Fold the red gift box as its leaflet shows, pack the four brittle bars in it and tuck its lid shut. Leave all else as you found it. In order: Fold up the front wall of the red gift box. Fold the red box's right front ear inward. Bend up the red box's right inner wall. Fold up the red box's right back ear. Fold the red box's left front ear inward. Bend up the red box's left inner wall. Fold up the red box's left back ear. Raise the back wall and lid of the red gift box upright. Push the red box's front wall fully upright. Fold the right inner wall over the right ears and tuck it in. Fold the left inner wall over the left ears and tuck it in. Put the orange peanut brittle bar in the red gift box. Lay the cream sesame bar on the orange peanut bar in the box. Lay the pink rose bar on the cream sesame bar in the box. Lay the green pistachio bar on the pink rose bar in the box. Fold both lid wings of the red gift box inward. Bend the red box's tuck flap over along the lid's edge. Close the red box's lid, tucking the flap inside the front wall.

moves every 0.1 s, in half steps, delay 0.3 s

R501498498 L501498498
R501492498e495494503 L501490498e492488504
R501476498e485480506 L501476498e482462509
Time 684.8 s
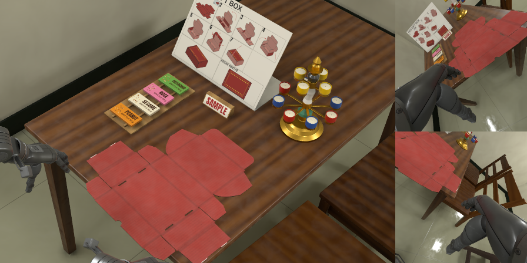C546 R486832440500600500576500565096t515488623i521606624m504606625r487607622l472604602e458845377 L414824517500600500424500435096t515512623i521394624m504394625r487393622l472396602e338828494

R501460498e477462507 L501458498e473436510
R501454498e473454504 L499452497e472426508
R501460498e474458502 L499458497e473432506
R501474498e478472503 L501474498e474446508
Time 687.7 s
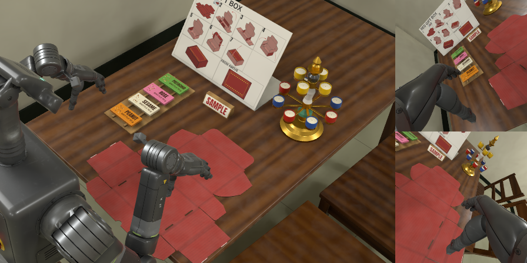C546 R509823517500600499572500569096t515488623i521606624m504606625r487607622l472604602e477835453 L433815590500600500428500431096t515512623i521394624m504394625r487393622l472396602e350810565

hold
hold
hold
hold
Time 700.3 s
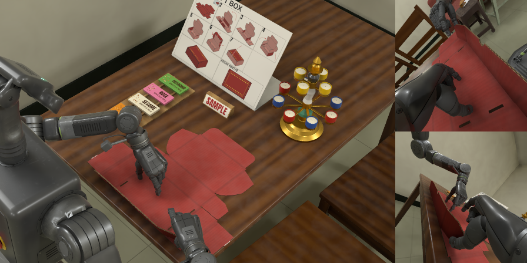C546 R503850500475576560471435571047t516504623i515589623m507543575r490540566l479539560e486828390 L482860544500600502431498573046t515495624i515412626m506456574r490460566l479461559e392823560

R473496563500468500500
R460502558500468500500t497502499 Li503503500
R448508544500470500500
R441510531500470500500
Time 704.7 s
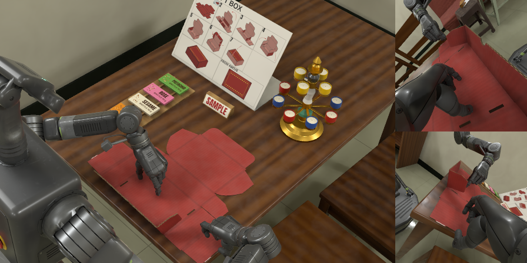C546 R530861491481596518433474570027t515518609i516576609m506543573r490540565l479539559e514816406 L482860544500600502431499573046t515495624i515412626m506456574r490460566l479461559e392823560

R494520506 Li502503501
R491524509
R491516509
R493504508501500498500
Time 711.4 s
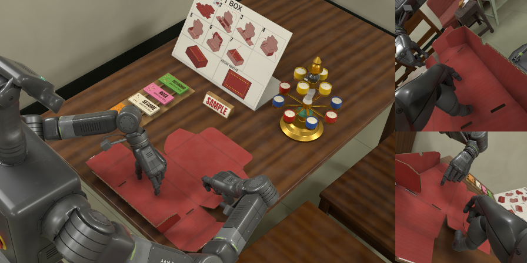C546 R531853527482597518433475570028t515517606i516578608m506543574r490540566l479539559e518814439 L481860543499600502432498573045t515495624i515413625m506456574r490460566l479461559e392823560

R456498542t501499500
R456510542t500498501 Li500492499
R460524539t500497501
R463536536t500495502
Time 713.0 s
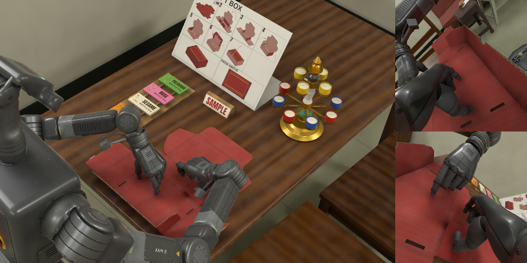C546 R512861546482597518433474569031t516515607i516578608m506543574r490540566l479539559e510818453 L481860544499600501432498573046t515495624i515412625m506456574r490460566l479461559e392823560

R544462458 Li499493499
R545478454
R541484459
R534488467
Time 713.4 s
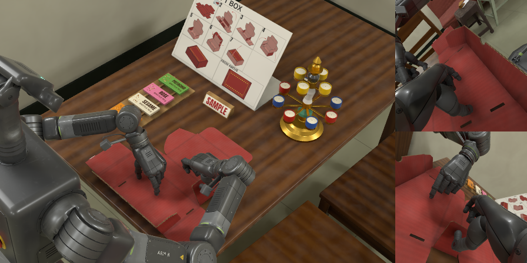C546 R518851540482597518433474569029t516516607i516578608m506543574r490540566l479539559e515815447 L481860544499600501432499573046t515495624i515412625m506456574r490460566l479461559e392823560

R521492480
hold
Li499492500
hold
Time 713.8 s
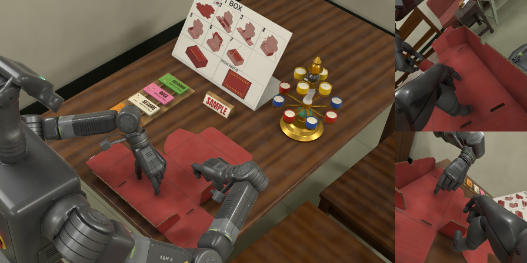C546 R525848533482597519433474569029t516516607i516578608m506543574r490540566l479539559e517814443 L481861544499600501432498573046t515495624i515412625m506456574r490460566l479461559e392823560

hold
Rt500500501i500501502
Rt501496508i499507510
Rt502487515i498517516
Rt499478515i499521513
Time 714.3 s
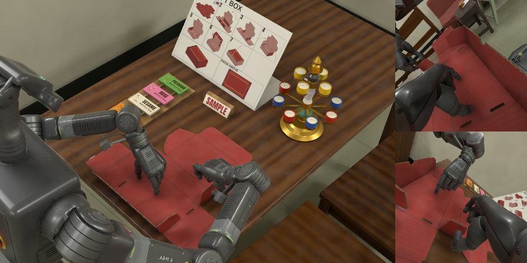C546 R525848533482597518433474569029t516516607i516578608m506543574r490540566l479539559e517814443 L481860544499600501432498573046t515495624i515412626m506456574r490460566l479461559e392823560

Rt498478508i501515506
Rt499486502
Rt499494499i501505499
Rt499497499
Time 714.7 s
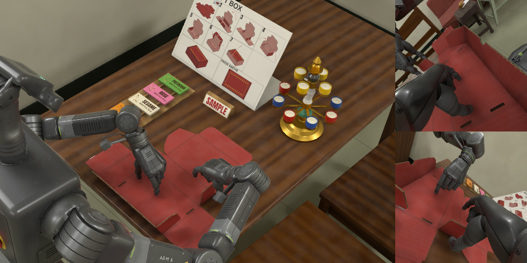C546 R525848533482597518433474569058t517499624i514599624m506543574r490540566l479539559e517814443 L481860544499600501432498573046t515495624i515412626m506456574r490460566l479461559e392823560

hold
Rt500499500
hold
Li499491499
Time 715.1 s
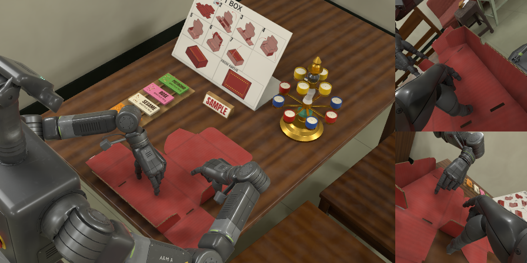C546 R525848533482597518433474569071t515488623i515606624m506543574r490540566l479539559e517814443 L481860544499600501432498573046t515495624i515412626m506456574r490460566l479461559e392823560

hold
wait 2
R489470496497500497500t500502501i500494502 L489474509492492493500t500501500i499491498
R471446492494500494500t500507502i500487502 L478426516478486478500
R442448485487498487500t500511501i500484501e513492475 L467384523469480467500i500500499e424502506
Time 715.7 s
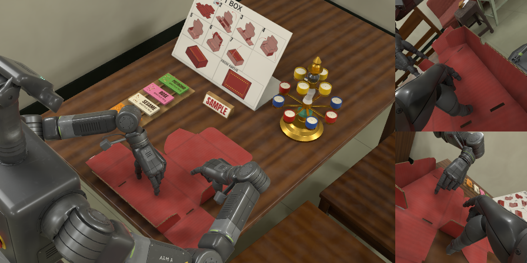C546 R525848533482597518433474569072t515488623i515606623m506543574r490540566l479539559e517814443 L481860544499600501432498573046t515495624i515412626m506456574r490460566l479461559e392823560

R415474478482498484500t500512501i500493500 L453384520468480464500i501506501
R404494472480498479500t500511500i500496500 L431412517472474463500i501507502
R405504475478498478500t500503500i500494500 L411440515477466463500
R421526478482498484500t500512501i500482500m500500498r500500498l500500498 L395466512480462466500
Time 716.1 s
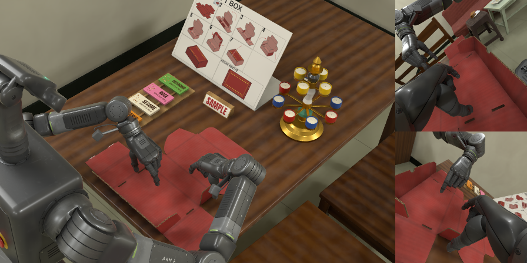C546 R520841532486598514432480570059t515494625i515593626m506543574r490540566l479539559e519813440 L479849546512599489428516567050t515495624i514404624m506456574r490460566l479461559e383823561

R436548483489498490500t499500500i500499500m500500501r499500500l501500500 L390478508481462468500i500501500
R453568484494500494500t500500499i500506500m500500501r500500501l500500501 L391494498482464471500
R466572489496500494500r500500501l500500501 L399508486485468474500
R480566491 L422540470490476480500
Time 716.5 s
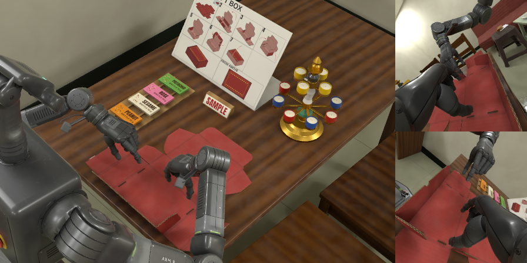C546 R501844526500600500429501571039t515507625i515580626m506543573r490540565l479539559e517816437 L461835549543588479423548543047t515496624i515411626m506456574r490460566l479461559e349824550

R489552494498500499500 L447572457494486487500
R498540499 L489592456497494495500
R500538500 L526594466
R502526501 L539560496
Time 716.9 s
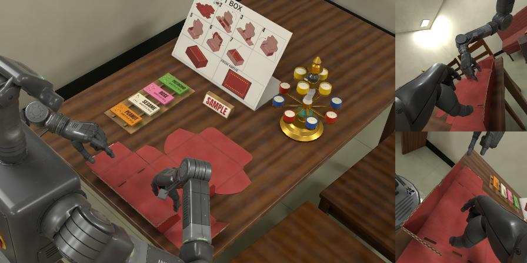C546 R495856524504600496429505570046t515505624i515589626m506543574r490540566l478539560e514819435 L445837547559578481426562524047t515496624i515411626m506456574r490460566l479461559e331823532

Ri499502500 L535516528
R505522497 L532486544500508500500
Ri499503500 L533480540500516500500
Ri499504500 L542480531500524500500
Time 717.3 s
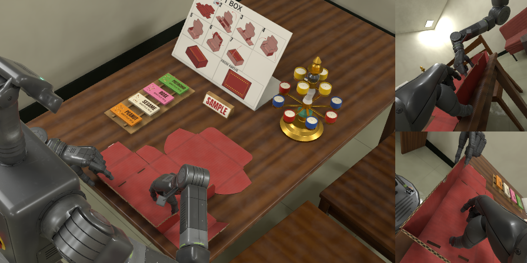C546 R494860524502600498429503570045t515505624i516587625m506543574r490540566l478539560e512821434 L447853540562576482427565522047t515496624i515411626m506456574r490460566l479461559e334828520

L551480523500526500500
Ri499505500 L558482509500528500500t498499500
L563486495500530500500
Ri498506500 L564492479500532500500t497498500
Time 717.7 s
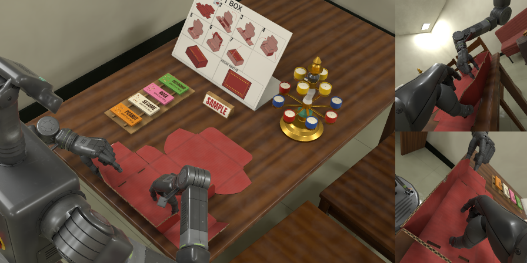C546 R494861524501600499429502570046t515504624i516586625m506543574r490540566l478539560e512821434 L453850547560576476429565529047t517496624i515411626m506456574r490460566l479461559e342830531

L560498465500532500500
Ri498507500 L550506451500530500500
L536510442500530500500
Ri498507500 L521514442500528500500
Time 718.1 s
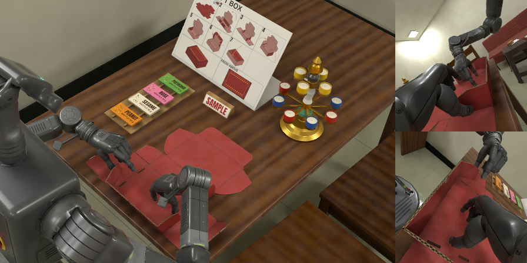C546 R494861524501600499429502570046t515504624i516587625m506543574r490540566l478539560e512821434 L466847545553576463438565544048t515496624i515411626m506456574r490460566l479461559e361832544

L510516444500526500500t500498500
Ri498508499 L499518453500522500500
L492516461499518502500t501498500
L491510476
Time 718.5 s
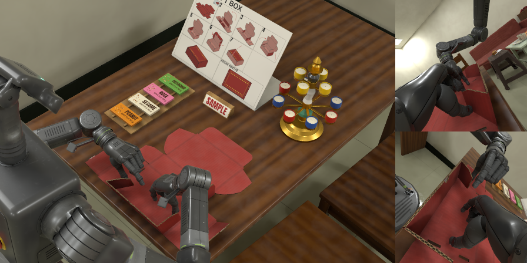C546 R494860524501600499429501570046t515504624i515587626m506543574r490540566l478539560e512821434 L472849534545576453448564556047t513496624i515411626m506456574r490460566l479461559e370834545

L496502492t502499500
Ri497508499 L504494518498492499500
L513486544498482499500t502500500
L506480563500474500500
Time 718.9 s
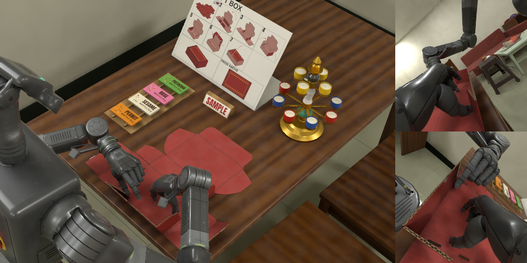C546 R494861524501600499429501570046t515504624i515588625m506543574r490540566l478539560e512821434 L470852527539577449453564561046t514495624i515411626m506456574r490460566l479461559e371834544

L496480568500474500500
L499482584506484506500t501501500
Ri498509499 L509484600514500515500t500501500
Ri498509499 L515488581514506515500
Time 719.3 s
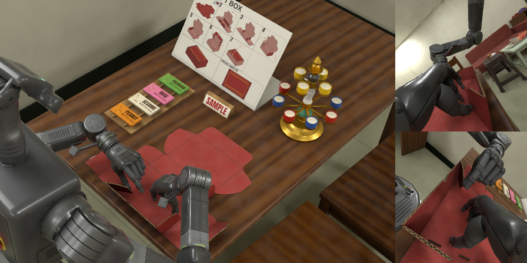C546 R494861524501600499429501570046t515504624i515588625m506543574r490540566l478539560e512821434 L472850533544577453448564556045t515494624i515411626m506456574r490460566l479461559e370833545

L508496540
hold
Ri498507499
Ri499504500
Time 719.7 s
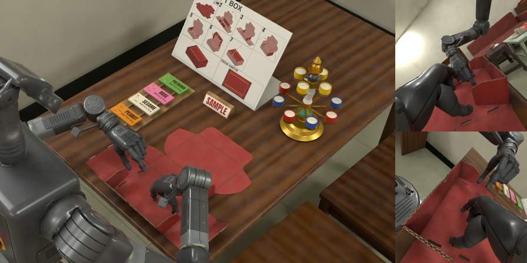C546 R494861524501600499429502570046t515504624i515588625m506543574r490540566l478539560e512821434 L472847550541582461441557558046t515495624i515411626m506456574r490460566l479461559e372829554

Ri500503500
Ri501501500
Ri501499500 Li500499500
Ri501498500 Lt500504500i500496500
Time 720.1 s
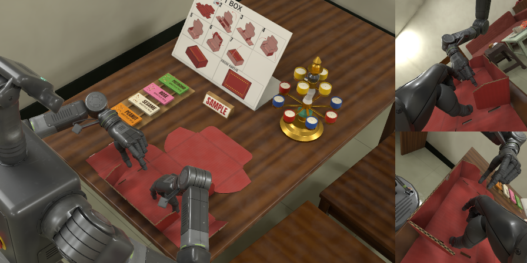C546 R495861524501600499429502570049t515504624i513594625m506543574r490540566l478539560e512821434 L472847551540583461441556558046t515495624i515411626m506456574r490460566l479461559e373828554

Ri502497501 Lt500509501i500490500
Ri502496501 Lt500514500i500486499
Ri502495501 Lt500513498i500488498
Ri502494501
Ri502494501
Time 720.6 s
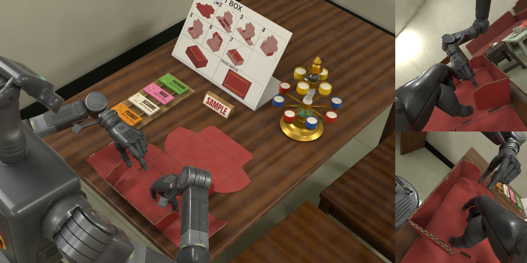C546 R495861524501600499429501570049t515504624i513594624m506543574r490540566l478539560e512821434 L472847551540583461441556558053t515499625i515406626m506456574r490460566l479461559e373828554

Ri502493502
Ri502492502
Ri502492502
Ri502491501
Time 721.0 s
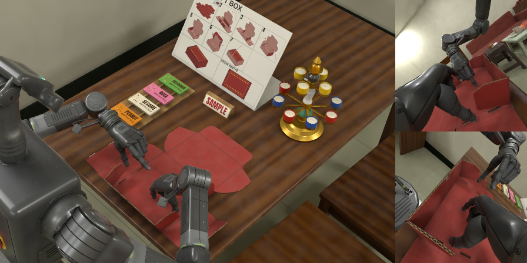C546 R494861525501600499429501571049t515504624i514593624m506543574r490540566l478539560e512821434 L472847551540583461441556558071t515512623i515395624m506456574r490460566l479461559e373828554

Ri502491501
Ri503490501
hold
Ri503489501
hold
Ri502488501 Lt500496501i500501500
L481506519504500506500t500487502i500506502
Ri502488500 L451516545513500513500t500485500i500511501
Ri502487500 L427524566519500519500t500486495i500511500
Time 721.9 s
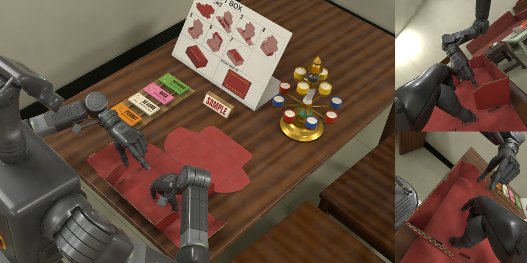C546 R494861525501600500429501571048t515504624i515592625m506543574r490540566l478539560e512821434 L472847551540583461441556558072t515512623i515395624m506456574r490460566l479461559e373828554

L422526569519500519500t500488489i500510497
Ri503487501 L428528565519500519500t501488484i500510489e456464530
L434530558517502518500t500494491i501512483
L443534553515502518500t500496494i501508487
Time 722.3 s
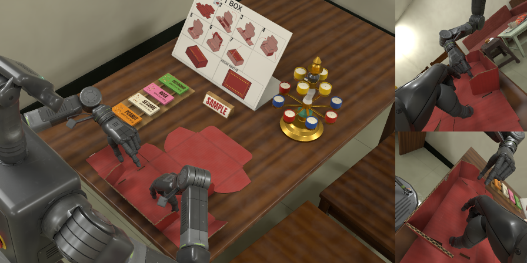C546 R494861525501600500429501571047t515504624i515590625m506543574r490540566l478539560e512821434 L462850561532589468436545562047t515494621i515409625m506456574r490460566l479461559e365824559

Ri502487501 L451538547514500515500t500492496i500504502m500500499r500500499
L467530531509500509500t500498498i500500498m500500501r500501500
L485514514505500504500t500497500i501505496m500500499r500500499
Lt500503500i500498496m500501500
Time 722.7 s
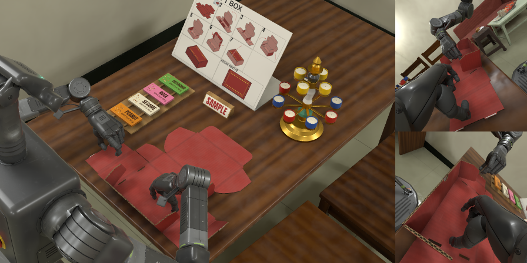C546 R494861525501600500429501571047t515504624i515589625m506543574r490540566l478539560e512821434 L450856571523595477433532567032t516486610i516422610m506456574r490460566l479461559e360819562

Li500498498m500500501r500500501
Ri502490501 Lm500500501r500500501
Ri501490501 Li500500499
L503500499
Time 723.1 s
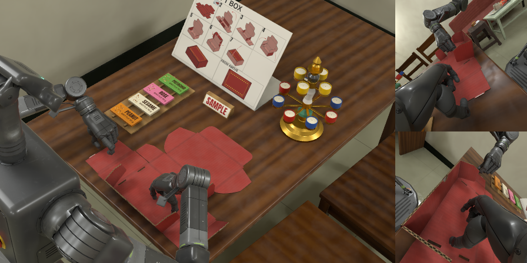C546 R494861525501600500429501571046t515504624i515588625m506543574r490540566l478539560e512821434 L445860576519596481431527568028t516483607i516423609m506457574r490460565l479461559e358818563

Ri501491500 L505498497
hold
Ri501492500
Ri501493500
hold
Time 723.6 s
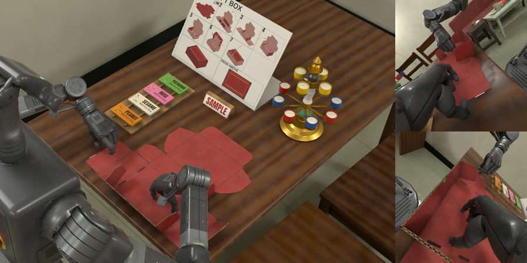C546 R494860525501600500429501571046t515504624i515587626m506543574r490540566l478539560e512821434 L445860575519596481431526568030t516484607i516422608m506457575r490460566l479461559e358818563

Ri501494501
L502504501
Ri501495501 L503518505
L504528506
Ri501496500 L509520499
L513508494
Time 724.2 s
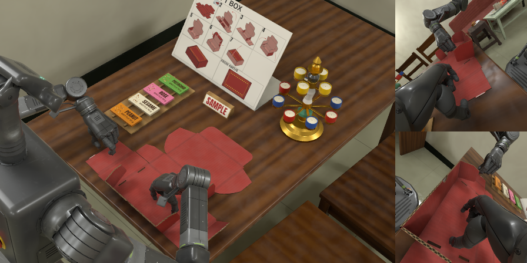C546 R494861525501600499429501571046t515504624i515587626m506543574r490540566l478539560e512821434 L445861575519596482431527568030t516484607i516422608m506457575r490460566l479461559e358818563

L513504487
Ri501496501 L512502489500502500500
Ri501497501 L507500492
L506500494
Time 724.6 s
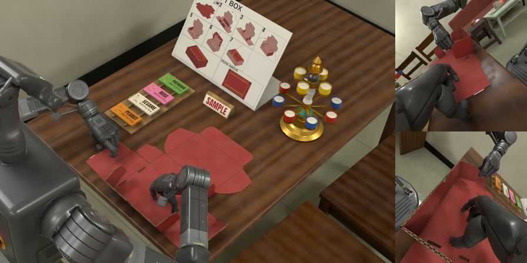C546 R494861525501600499429501571046t515504624i515587625m506543574r490540566l478539560e512821434 L447864576519597482431526568030t516484607i516422608m506457575r490460566l479461559e360819562

Ri501498501 L504496493
L504494493t499498499
Ri501499501 L504490493
L506486494t499497499
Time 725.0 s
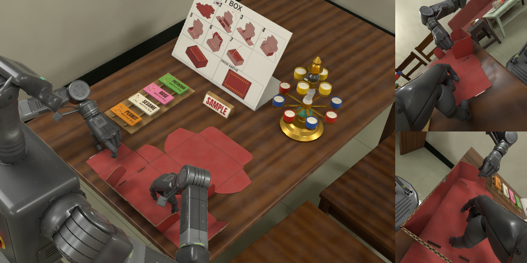C546 R494861525501600499429501571046t515504624i515587625m506543574r490540566l478539560e512821434 L447863575519597482432526568031t516485607i516422608m506457575r490460566l479461559e360819562

L506482494
Ri501500500 L509478492
L510476489t499496498
Ri500501500 L513472487
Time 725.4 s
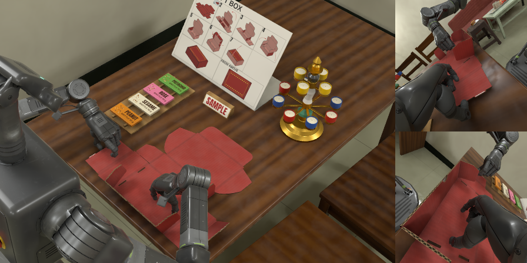C546 R494860525501600499429501571046t515504624i515587626m506543574r490540566l478539560e512821434 L447862575519597482432526568032t516486608i516422608m506457575r490460566l479461559e360819562

L516468482t499495498
L522466478
L528466473t500496498
L534470467
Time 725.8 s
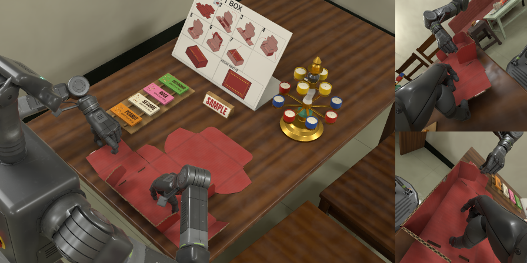C546 R494861525501600499429502571046t515504624i515587625m506543574r490540566l478539560e512821434 L448857574519597482432526568031t516485607i516422608m506457575r490460566l479461559e360818563

L539476460
Ri501502500 L541486459
L542498457
L532506468t500502501
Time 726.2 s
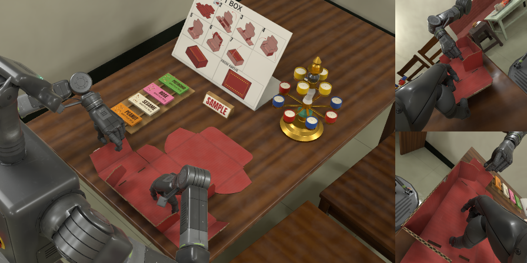C546 R494861524501600499429502571046t515504624i515588625m506543574r490540566l478539560e512821434 L453849569519597483432526568027t516481606i516422608m506457575r490460566l479461559e362817564

L500510500t499503501
L468508534t500505501
L449506551t500506501
L467504554497500501500t500505501
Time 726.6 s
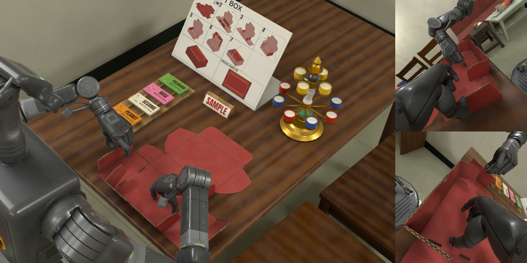C546 R495861524501600499429501571047t515504624i515590625m506543574r490540566l478539560e512821434 L459848563519597482432526569025t516479605i516422608m506457575r490460566l479461559e365819564

Ri500500501 L529500560
L586504564t500501500
L618520552t500499500
L611538535
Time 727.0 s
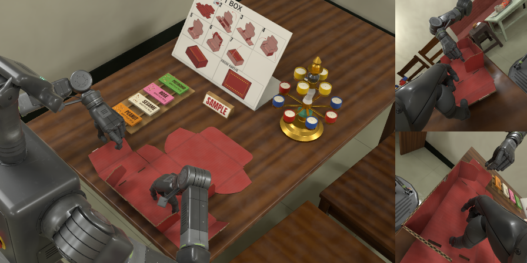C546 R494861524501600499429502571047t515504624i515589625m506543574r490540566l478539560e512821434 L452849573519597482432526568030t516484607i516422608m506457575r490460566l479461559e361817565

L582556513
Ri500501500 L552560501
L525540496
Ri500501500 L507516498
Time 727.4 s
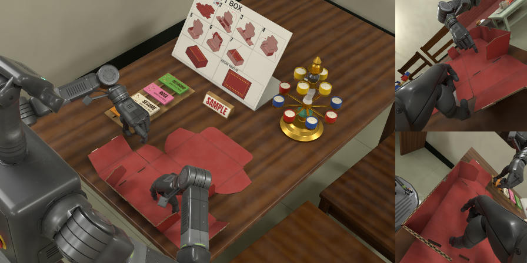C546 R495861524501600499429501570047t515504624i515588626m506543574r490540566l478539560e512821434 L472854582518596481432527568030t516484607i516422608m506457575r490460566l479461559e384816569

hold
hold
hold
hold
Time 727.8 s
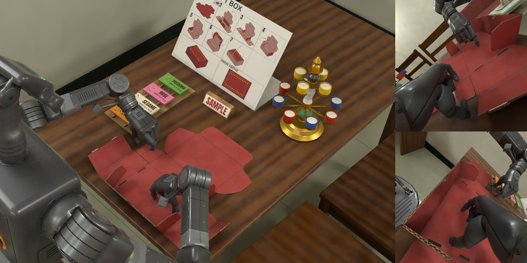C546 R495861524501600499429501570047t515504624i515589625m506543574r490540566l478539560e512821434 L477860581518597481432526568029t516484607i516422608m506457575r490460566l479461559e392817567

Ri500502501
L499500502
hold
Ri500502500
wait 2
L504514499
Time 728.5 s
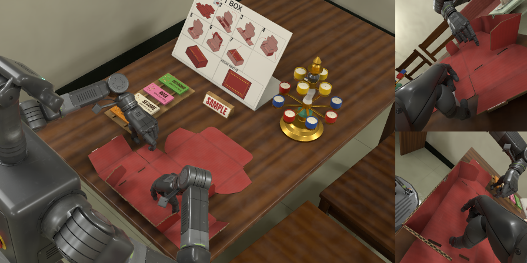C546 R495860524501600499429501570047t515504624i515589626m506543574r490540566l478539560e512821434 L477861582518597481432526568029t516484607i516422608m506457575r490460566l479461559e391817567

Ri500502499 L507526498
L511524493
L511508491
L510504489
L510502489t500501500
Ri500501501
